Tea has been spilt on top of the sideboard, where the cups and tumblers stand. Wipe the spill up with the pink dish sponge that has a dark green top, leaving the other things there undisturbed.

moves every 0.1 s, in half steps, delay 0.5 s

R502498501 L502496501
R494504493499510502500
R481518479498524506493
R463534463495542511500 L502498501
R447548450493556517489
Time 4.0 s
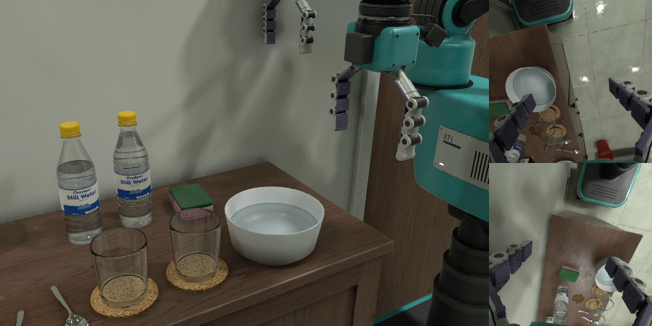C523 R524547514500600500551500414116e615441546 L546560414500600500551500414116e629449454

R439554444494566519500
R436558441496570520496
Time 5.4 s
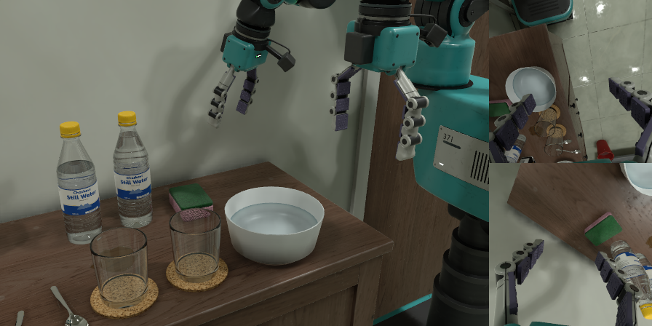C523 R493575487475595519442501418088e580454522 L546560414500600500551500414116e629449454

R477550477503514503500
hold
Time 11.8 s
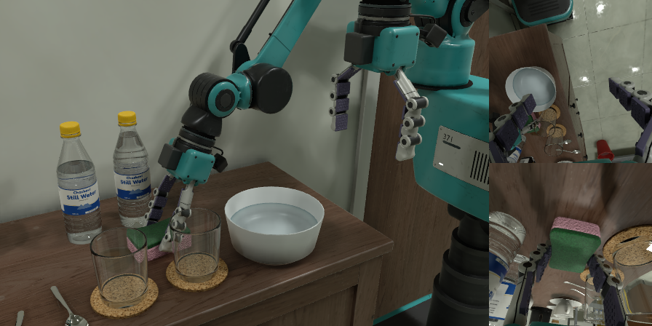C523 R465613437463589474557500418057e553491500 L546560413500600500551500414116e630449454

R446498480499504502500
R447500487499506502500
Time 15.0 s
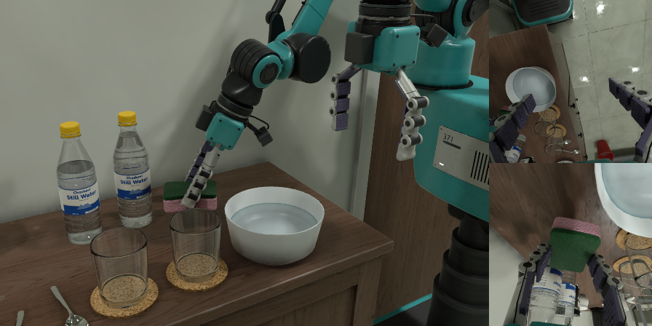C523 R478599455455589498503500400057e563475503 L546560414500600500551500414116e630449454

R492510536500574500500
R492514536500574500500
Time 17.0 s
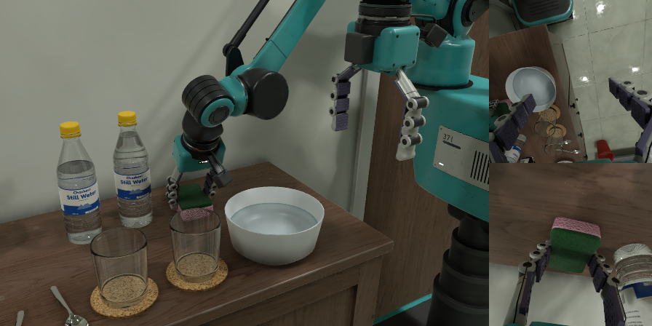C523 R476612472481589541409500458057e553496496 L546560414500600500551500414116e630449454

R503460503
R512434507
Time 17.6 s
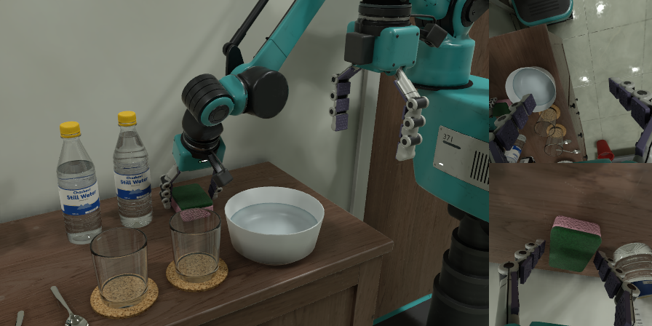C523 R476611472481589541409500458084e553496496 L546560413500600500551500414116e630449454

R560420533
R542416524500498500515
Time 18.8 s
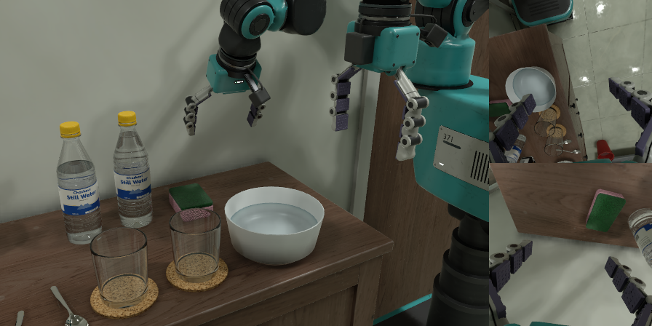C523 R491578480481589541409500459116e570466508 L546560413500600500551500414116e629449454

hold
hold
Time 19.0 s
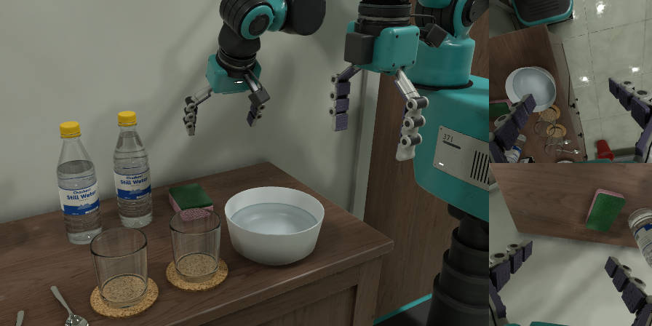C523 R491578480481589541409500459116e570466508 L546560413500600500551500414116e630449454

hold
hold
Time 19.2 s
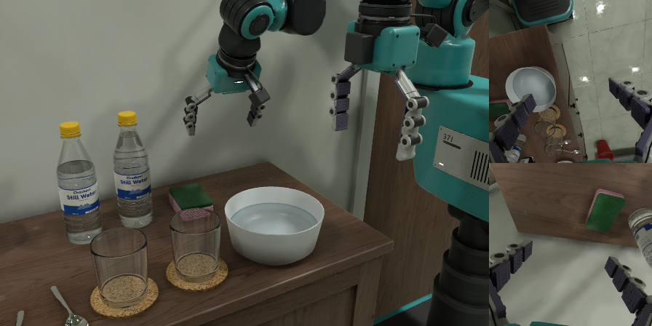C523 R491578480481589541409500459116e570466508 L546560414500600500551500414116e630449454

hold
hold
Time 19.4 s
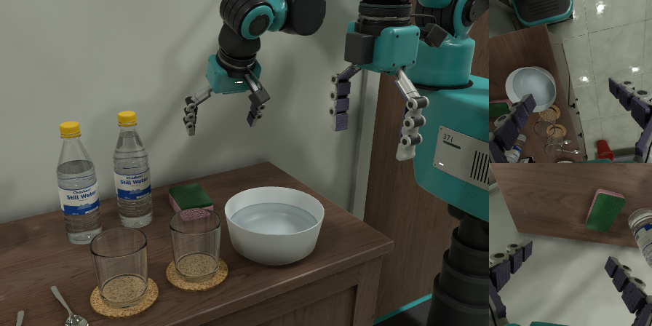C523 R491578480481589541409500459116e570466508 L546560413500600500551500414116e630449454

hold
hold
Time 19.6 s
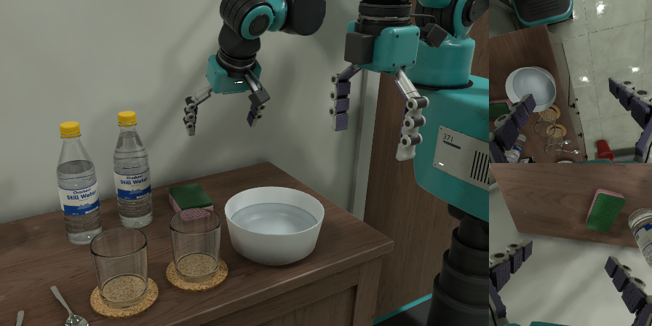C523 R491578480481589541409500459116e570466508 L546560413500600500551500414116e630449454

hold
hold
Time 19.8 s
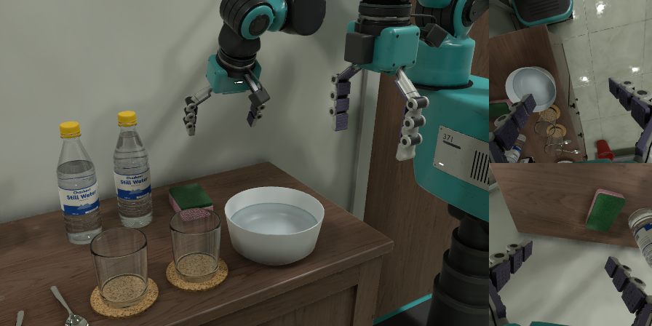C523 R491578480481589541409500459116e570466508 L546560413500600500551500414116e630449454

hold
hold
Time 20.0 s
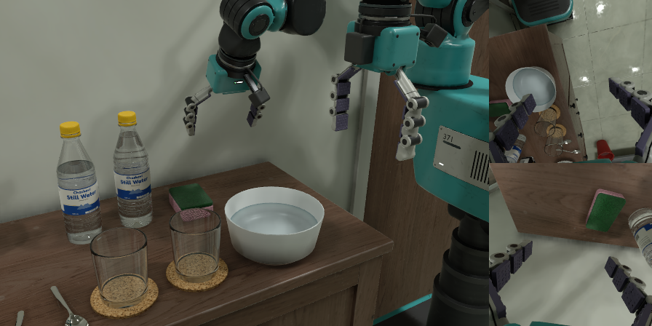C523 R491578480481589541409500459116e570466508 L546560413500600500551500414116e630449454

hold
hold
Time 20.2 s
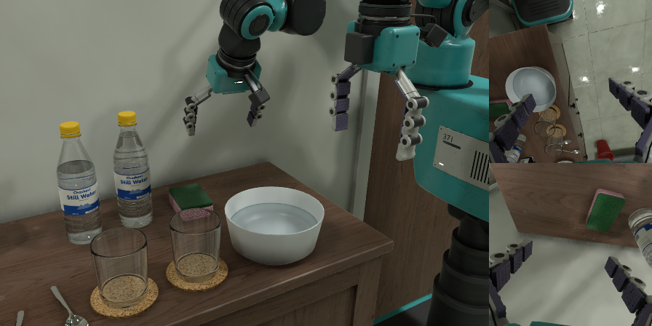C523 R491578480481589541409500459116e570466508 L546560413500600500551500414116e630449454

done
